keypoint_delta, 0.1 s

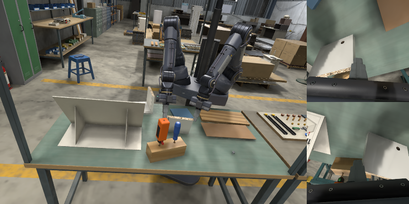R 128 560 842, 2 86 -51, 92 18 34, 0. L 301 557 829, -16 95 -26, 86 1 -52, 0. Base. Camera 682, 5 49 87, 99 -11 0

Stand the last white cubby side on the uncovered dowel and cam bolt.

R506508524501486480501487479 L498506528499491475492493479 B500500500
